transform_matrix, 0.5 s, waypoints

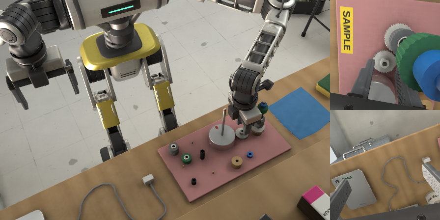R 368 -247 338, 0 0 -100, 0 100 0, 110. L 452 248 57, 0 9 -100, 100 0 0, 32. Base. Camera 992 -152 970, -59 17 -79, 35 94 -6
right matrix: -1.000 0.002 0.001 0.368 0.002 1.000 0.001 -0.247 -0.001 0.001 -1.000 0.338; gripper: 0.110
left matrix: 0.003 1.000 -0.002 0.452 0.996 -0.003 0.090 0.248 0.090 -0.002 -0.996 0.057; gripper: 0.032
base: 0.000 0.000 0.000

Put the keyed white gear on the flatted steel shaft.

right matrix: -1.000 0.001 0.001 0.368 0.001 1.000 0.000 -0.247 -0.001 0.000 -1.000 0.338
left matrix: 0.002 1.000 0.004 0.452 0.996 -0.002 0.086 0.248 0.086 0.004 -0.996 0.034; gripper: 0.025
